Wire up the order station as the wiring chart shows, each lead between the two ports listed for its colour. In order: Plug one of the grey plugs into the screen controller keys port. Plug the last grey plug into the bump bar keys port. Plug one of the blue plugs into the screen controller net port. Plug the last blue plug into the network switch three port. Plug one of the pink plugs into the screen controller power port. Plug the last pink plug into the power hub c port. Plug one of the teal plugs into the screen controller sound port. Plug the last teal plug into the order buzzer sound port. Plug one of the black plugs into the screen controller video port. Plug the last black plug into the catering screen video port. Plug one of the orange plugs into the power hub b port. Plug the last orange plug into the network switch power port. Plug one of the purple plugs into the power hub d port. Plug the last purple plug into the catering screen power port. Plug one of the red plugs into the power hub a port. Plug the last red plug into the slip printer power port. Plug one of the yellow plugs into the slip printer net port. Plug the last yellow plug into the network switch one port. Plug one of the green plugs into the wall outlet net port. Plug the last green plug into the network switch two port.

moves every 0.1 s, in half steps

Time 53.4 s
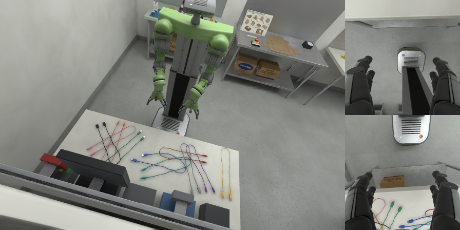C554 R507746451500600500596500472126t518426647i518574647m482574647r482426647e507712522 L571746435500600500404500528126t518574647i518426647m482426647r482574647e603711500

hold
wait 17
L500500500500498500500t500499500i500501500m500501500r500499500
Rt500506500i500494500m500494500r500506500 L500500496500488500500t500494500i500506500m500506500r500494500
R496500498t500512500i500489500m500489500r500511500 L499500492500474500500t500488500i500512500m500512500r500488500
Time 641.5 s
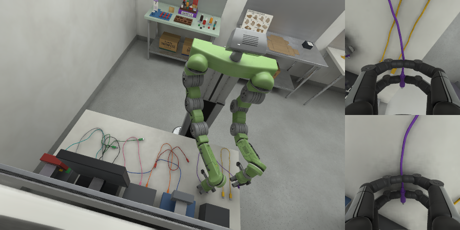C554 R596780307500600501587500549000t518495630i518505630m482511629r482490629e577714382 L646762311497599487598505520000t519505629i518496629m482490629r482511629e653724392

R492456513498508498500 L473476525491530495500
R483442528494520497500 L464466534487542494500
R466436555488538497500 L459456540485550494500
R453434579483556494500 L462448538483552494500
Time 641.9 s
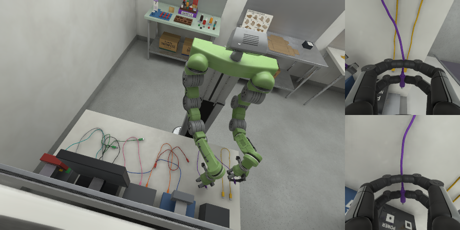C554 R591768314501600494595501531000t519494630i518505630m482511629r482490629e574720389 L639755317496598479599502488000t519505629i518496629m482490629r482511629e652723400

R447432593478568496500 L470434531476536497500
R447426595476572497500 L480416518470510503500
R455412580472564501500 L489406509467496506500
R465396561465552504500 L496402502469492509500
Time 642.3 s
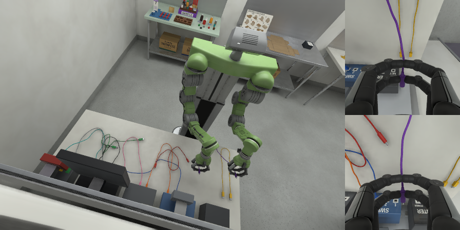C554 R581751331496596473599500484000t519494630i518505630m482511629r482490629e569731410 L635736320492590458598499480000t519505629i518496629m482490629r482511629e653723408

R480384534461534508500 L498402498469492509500
R490378513460520512500 L500404498467492506500
R498372500460514514500 L498404500467492504500
R500372498460512514500 L498404500467492504500
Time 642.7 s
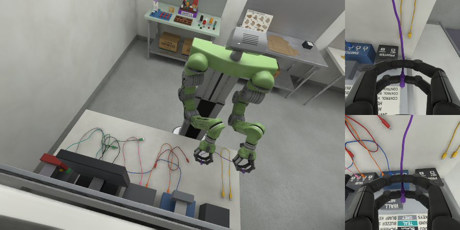C554 R579724333484583447595499469000t519494630i518505630m482511629r482490629e571729416 L634716319491578437599500486000t519505629i518496629m482490629r482511629e652723410

R500374498460510514500 L498410500469494505500
R500382500462508514500 L498422502473494503500
R500408500470506513500 L500442500480496502500
R500440500481506510500 L500462500486498502500
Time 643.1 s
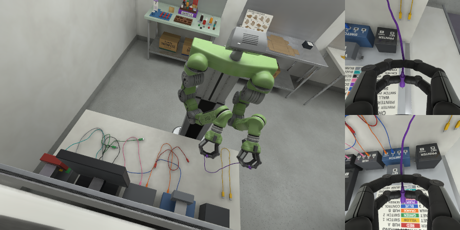C554 R578702332473567430593500464000t519494630i518505630m482511629r482490629e576724414 L634701318492565425599500489000t519505629i518496629m482490629r482511629e651722409

R500468500489504505500 L500482502
R500488502
hold
hold
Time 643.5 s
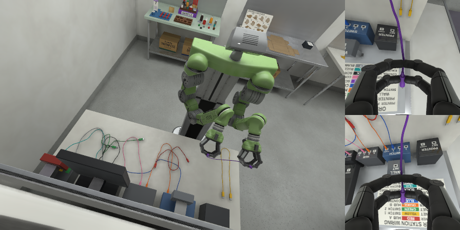C554 R578699332472564429593500463000t519494630i518505630m482511629r482490629e578724414 L634699318492564424599500490000t519505629i518496629m482490629r482511629e651722409

hold
hold
R502500502
hold
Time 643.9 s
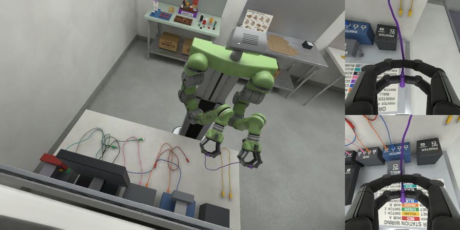C554 R579700332472564429593500463000t519494630i518505630m482511629r482490629e578724414 L634699318492564424599500489000t519505629i518496629m482490629r482511629e651722409

L500500502
hold
hold
hold
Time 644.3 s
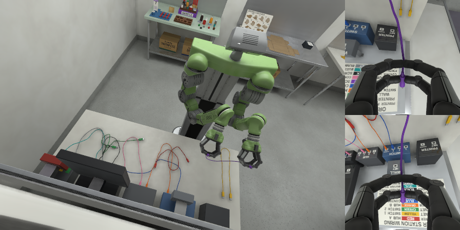C554 R579700332472564429593500463000t519494630i518505630m482511629r482490629e578724414 L634700318492564424599500489000t519505629i518496629m482490629r482511629e651722409

hold
hold
hold
hold
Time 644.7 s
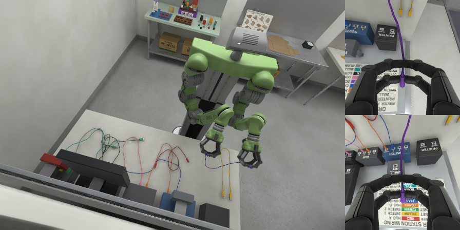C554 R579700332472564429593500463000t519494630i518505630m482511629r482490629e578724414 L634700318492564424599500489000t519505629i518496629m482490629r482511629e651722409

hold
hold
hold
hold
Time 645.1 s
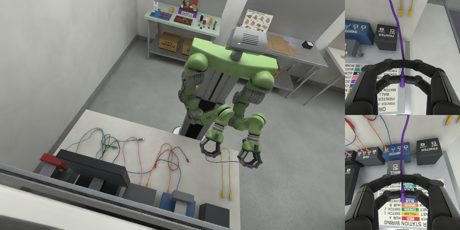C554 R579700332472564429593500463000t519494630i518505630m482511629r482490629e578724414 L634700318492564424599500489000t519505629i518496629m482490629r482511629e651722409

hold
hold
hold
hold
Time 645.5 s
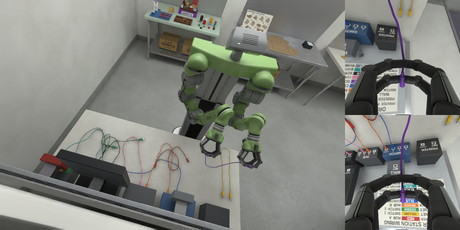C554 R579700332472564429593500463000t519494630i518505630m482511629r482490629e578724414 L634700318492564424599500489000t519505629i518496629m482490629r482511629e651722409

hold
hold
hold
hold
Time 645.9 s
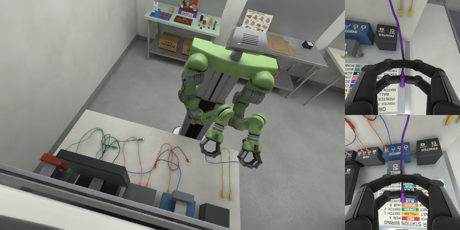C554 R579700332472564429593500463000t519494630i518505630m482511629r482490629e578724414 L634700318492564424599500489000t519505629i518496629m482490629r482511629e651722409

hold
hold
hold
hold
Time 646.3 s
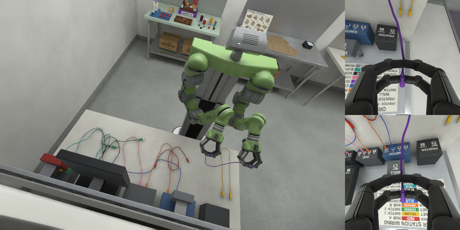C554 R579700332472564429593500463000t519494630i518505630m482511629r482490629e578724414 L634700318492564424599500489000t519505629i518496629m482490629r482511629e651722409

hold
hold
hold
hold
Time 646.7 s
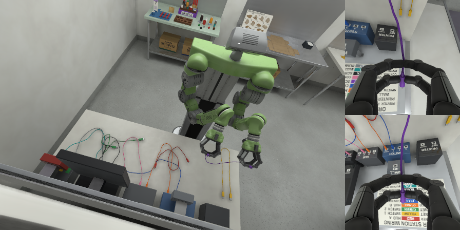C554 R579700332472564429593500463000t519494630i518505630m482511629r482490629e578724414 L634700318492564424599500489000t519505629i518496629m482490629r482511629e651722409

hold
hold
hold
hold
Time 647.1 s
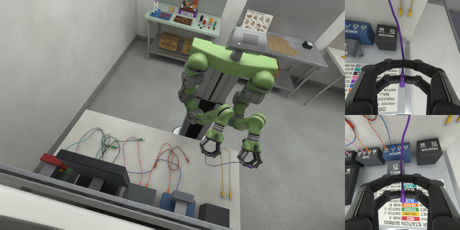C554 R579700332472564429593500463000t519494630i518505630m482511629r482490629e578724414 L634700318492564424599500489000t519505629i518496629m482490629r482511629e651722409

hold
hold
hold
hold
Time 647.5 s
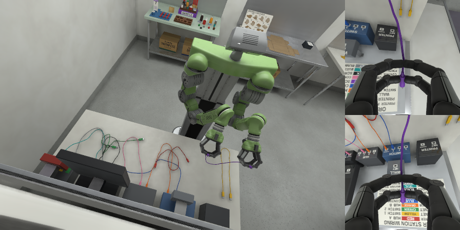C554 R579700332472564429593500463000t519494630i518505630m482511629r482490629e578724414 L634700318492564424599500489000t519505629i518496629m482490629r482511629e651722409

hold
hold
hold
hold
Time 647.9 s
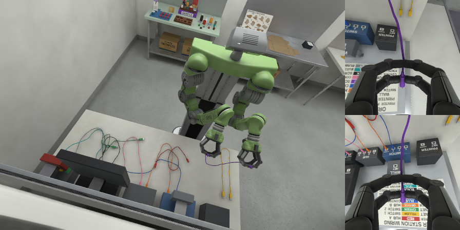C554 R579700332472564429593500463000t519494630i518505630m482511629r482490629e578724414 L634700318492564424599500489000t519505629i518496629m482490629r482511629e651722409

hold
hold
hold
hold
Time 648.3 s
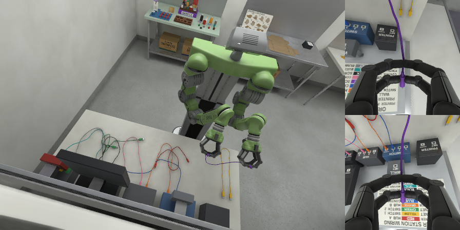C554 R579700332472564429593500463000t519494630i518505630m482511629r482490629e578724414 L634700318492564424599500489000t519505629i518496629m482490629r482511629e651722409

hold
hold
hold
hold
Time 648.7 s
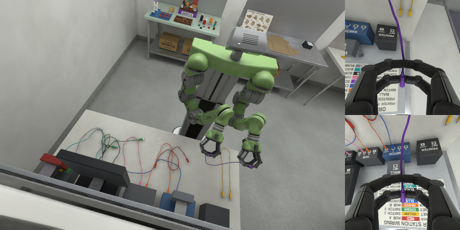C554 R579700332472564429593500463000t519494630i518505630m482511629r482490629e578724414 L634700318492564424599500489000t519505629i518496629m482490629r482511629e651722409

hold
hold
hold
hold
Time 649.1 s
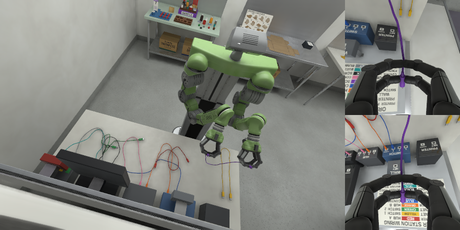C554 R579700332472564429593500463000t519494630i518505630m482511629r482490629e578724414 L634700318492564424599500489000t519505629i518496629m482490629r482511629e651722409

hold
hold
hold
hold
hold
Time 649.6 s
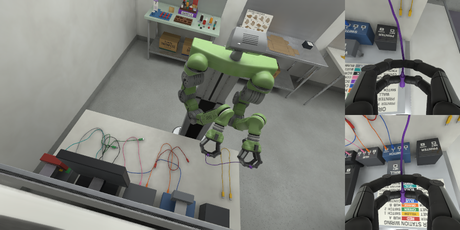C554 R579700332472564429593500463000t519494630i518505630m482511629r482490629e578724414 L634700318492564424599500489000t519505629i518496629m482490629r482511629e651722409

hold
hold
hold
hold
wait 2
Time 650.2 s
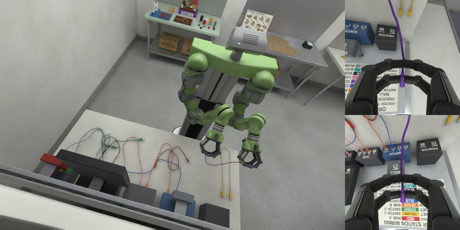C554 R579700332472564429593500463000t519494630i518505630m482511629r482490629e578724414 L634700318492564424599500489000t519505629i518496629m482490629r482511629e651722409

hold
hold
hold
hold
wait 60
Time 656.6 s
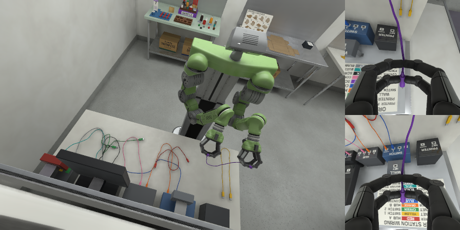C554 R579700332472564429593500463000t519494630i518505631m482511629r482490629e578724414 L634700318492564424599500489000t519505629i518496629m482490629r482511629e651722409

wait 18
B500499500
B500497500
L500498502 B500495500
B500493500
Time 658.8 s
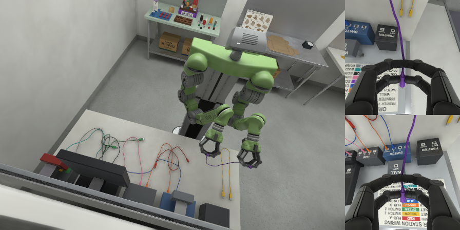C554 R578700332472564429593500463000t519494630i518505631m482511629r482490629e577724414 L633700318492564424599500489000t519505629i518496629m482490629r482511629e650722409

B500492500
B500491500
B500491500
B500490500
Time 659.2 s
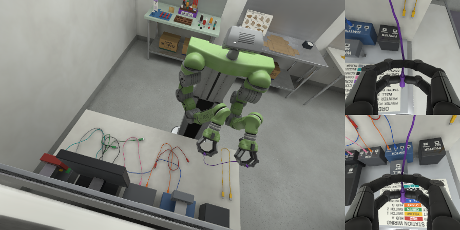C554 R574700333472564429593500463000t519494630i518505631m482511629r482490629e573724415 L629699319492564424599500489000t519505629i518496629m482490629r482511629e647722410

B500490500
B500489500
B500490500
B500490500
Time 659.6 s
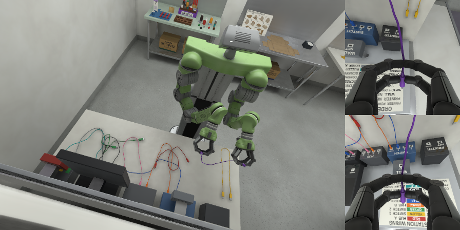C554 R569700334472564429593500463000t519494630i518505631m482511629r482490629e569724416 L625700320492564424599500489000t519505629i518496629m482490629r482511629e642722411

B500491500
Rt499523480 B500492500
B500494500
B500495500
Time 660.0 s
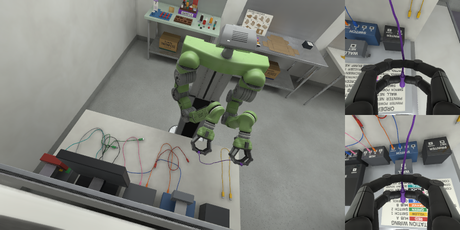C554 R566700335472564429593500463000t519494631i518505631m482511629r482490629e565724417 L622700321492564424599500489000t519505629i518496629m482490629r482511629e639722412

Ri500467467 B500496500
Rt499523479i500466466r500532473
B500495500
B500483500
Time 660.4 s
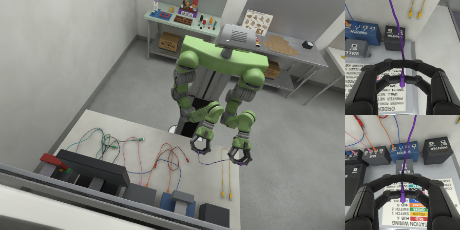C554 R565700335472564429593500463000t519494631i518505632m482511629r482490629e564724417 L621700321492564424599500489000t519505629i518496629m482490629r482511629e638722412

Ri500466465r500532472 B500467500
B500456500
B500453499
B500459499
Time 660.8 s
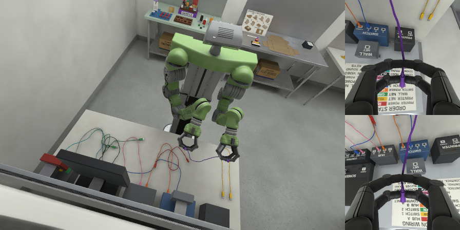C554 R545700340472564429593499463000t519494631i518505632m482511629r482490629e548724421 L601699326492564424599500489000t519505629i518496629m482490629r482511629e622722416

L506500503500498500500 B500472500
B500489500
hold
B500502500
